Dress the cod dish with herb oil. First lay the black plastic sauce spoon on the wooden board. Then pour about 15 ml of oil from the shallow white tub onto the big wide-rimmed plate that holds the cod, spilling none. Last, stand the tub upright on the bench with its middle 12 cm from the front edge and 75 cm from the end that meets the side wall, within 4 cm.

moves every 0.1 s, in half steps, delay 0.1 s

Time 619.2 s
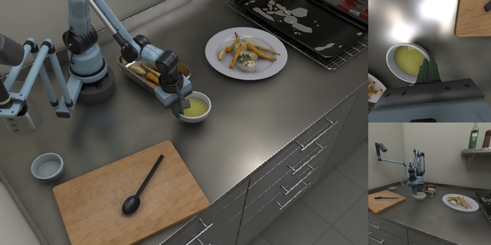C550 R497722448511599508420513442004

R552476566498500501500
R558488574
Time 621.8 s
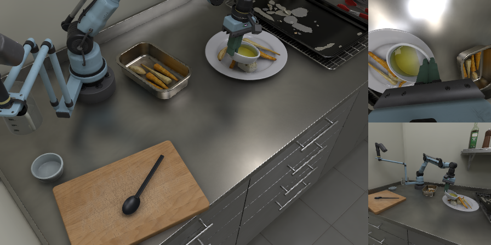C550 R539711501486599490420483442004

hold
hold
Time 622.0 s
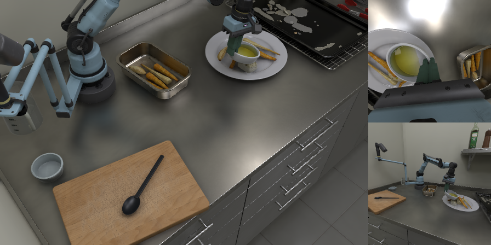C550 R539711501486599490420483442004

hold
hold
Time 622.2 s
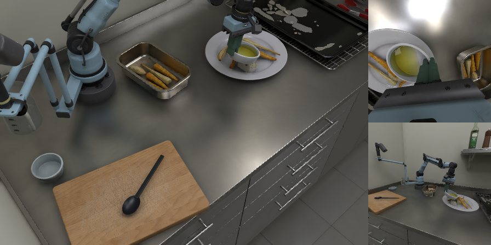C550 R539711501486599490420483442004

hold
hold
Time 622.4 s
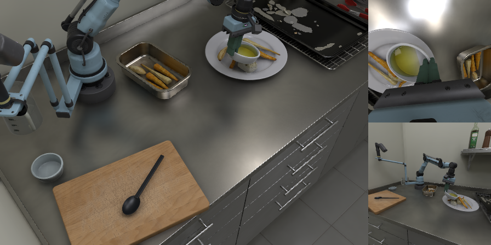C550 R539711501486599490420483442004

R500494500495500504500
R501490502494500508500
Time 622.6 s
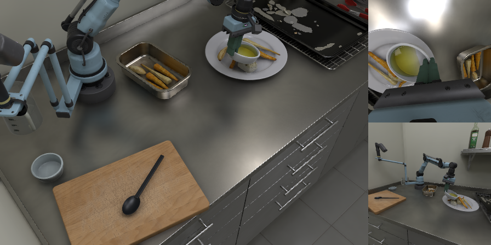C550 R539711501486599490420483442004

R503486503492500512500
R505484503490500513500
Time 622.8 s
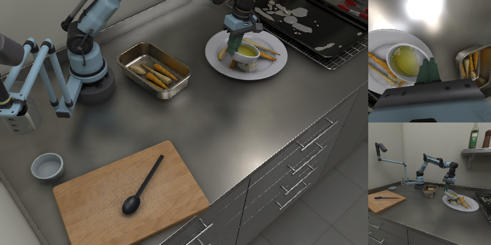C550 R539710501482598487421478443004

R504486502491500511500
R501490502492500509500
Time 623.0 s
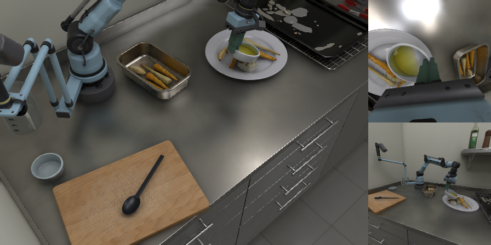C550 R540708502477596484422472444004

R501494502
R501496502498500504500
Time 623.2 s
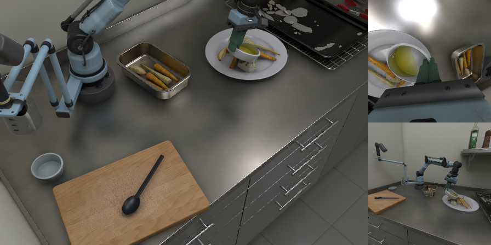C550 R540707502474595482423468444004

R503496500498500501500
R501496502498500501500
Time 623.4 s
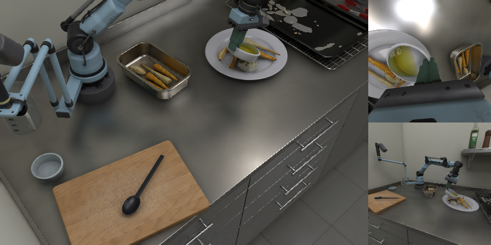C550 R540707502473595481423467445004

R501498502498500501500
R500498500498500501500
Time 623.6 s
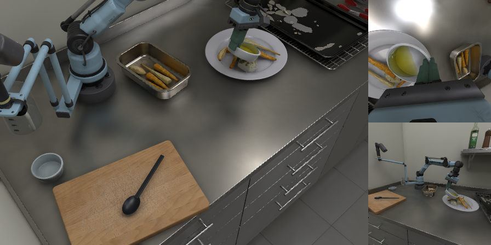C550 R540706502473594481424467445004

R500498500498500501500
R501498502500500503500
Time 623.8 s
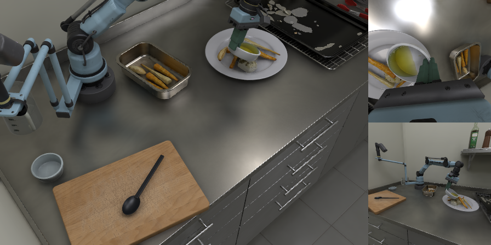C550 R540706502472594480424466445004

R501498502500500503500
R500498500498500501500
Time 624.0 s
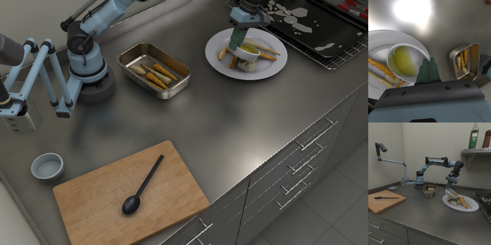C550 R540706502471594480424465445004

R500498500498500501500
R501498502497500503500
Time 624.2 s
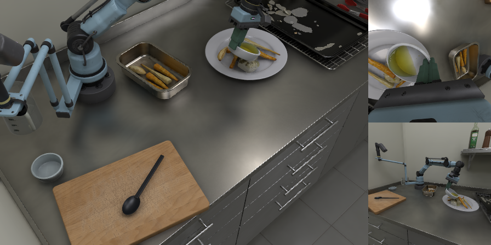C550 R540706502471593479424464445004

R503496500
R500496500498500501500
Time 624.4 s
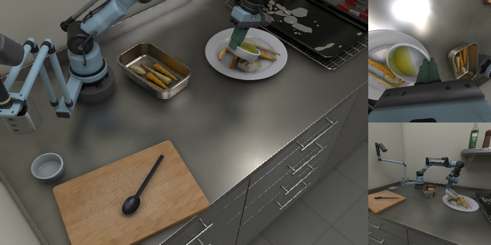C550 R540706502470593478425463446004

R500498500500500503500
R500498500
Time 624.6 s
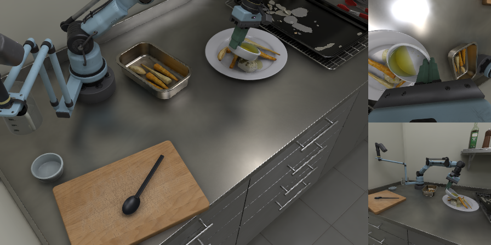C550 R540705502469593478425462446004

R503498500498500501500
hold
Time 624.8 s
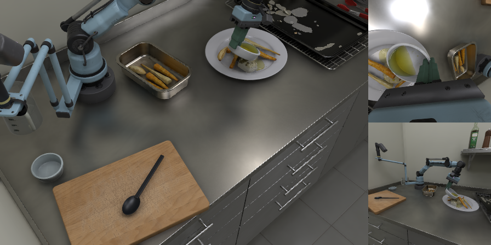C550 R540705502468592478425461446004

R499504498503500495500
R495512497508500488500
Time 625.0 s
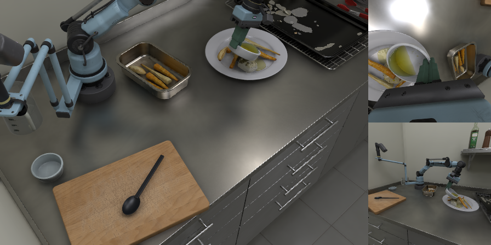C550 R540705502469592477425461446004

R493520495514500483500
R495520497516500481500
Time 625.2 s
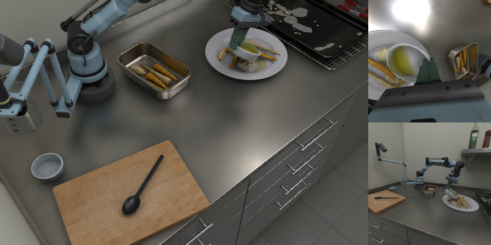C550 R540707502474594481423467445004

R496516498513500484500
R496512498508500488500
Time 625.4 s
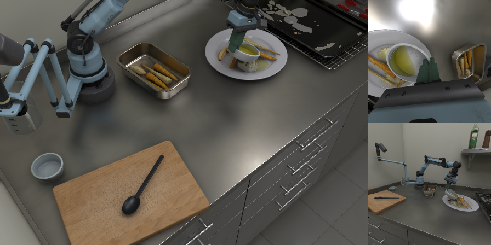C550 R539709501480597486421476443004

R499508498505500493500
R500504500503500497500
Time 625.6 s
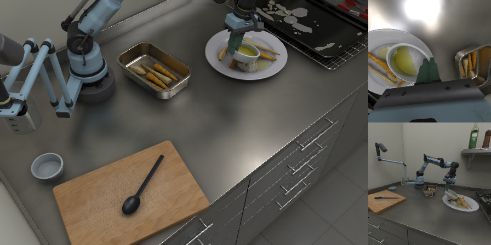C550 R539710501484598488421480443004

R500502500502500499500
R500502500502500496500
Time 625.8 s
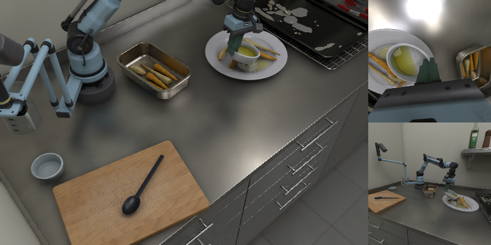C550 R539710501484598489421481442004

hold
hold
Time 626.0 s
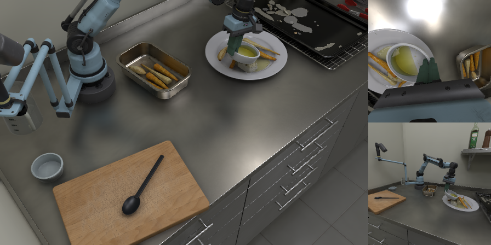C550 R539711501486598490420483442004

R499500498502500499500
hold
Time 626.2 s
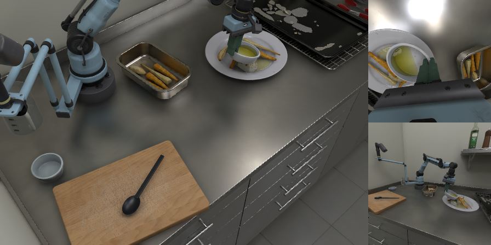C550 R539711501486598490420483442004

R500500500
hold
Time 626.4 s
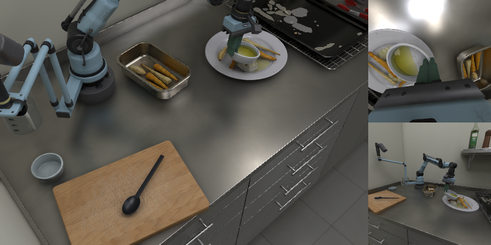C550 R539711501487599490420483442004

hold
hold
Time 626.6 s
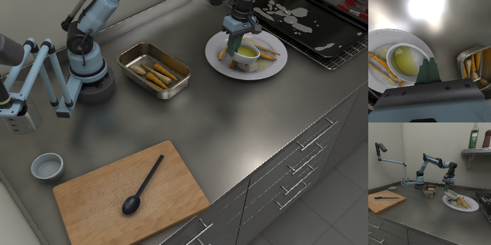C550 R539711501486599490420483442004

hold
hold
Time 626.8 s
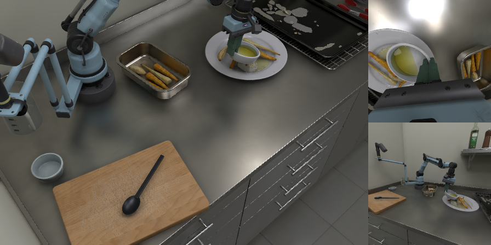C550 R539711501486599490420483442004

hold
hold
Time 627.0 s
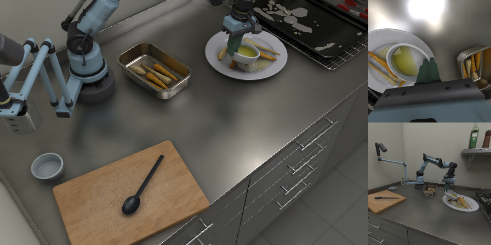C550 R539711501486599490420483442004

hold
hold
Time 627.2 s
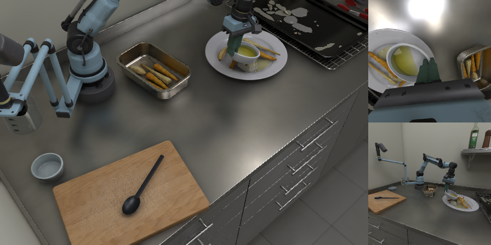C550 R539711501486599490420483442004

hold
hold
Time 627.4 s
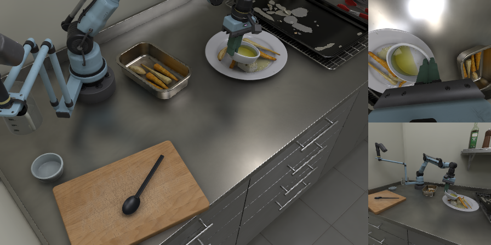C550 R539711501486599490420483442004

hold
hold
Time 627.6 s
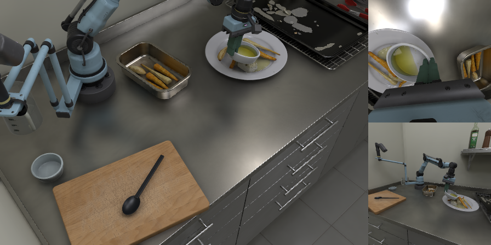C550 R539711501486599490420483442004

hold
hold
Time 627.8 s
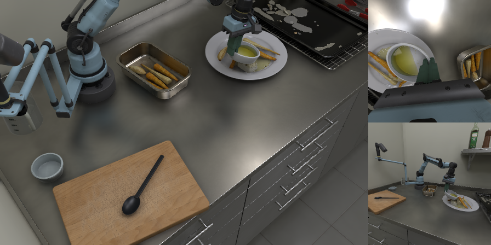C550 R539711501486599490420483442004

hold
hold
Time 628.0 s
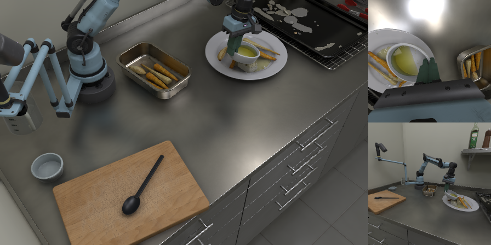C550 R539711501486599490420483442004

hold
hold
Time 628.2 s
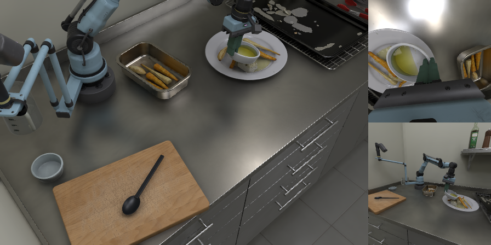C550 R539711501486599490420483442004

hold
R505504488502500496500
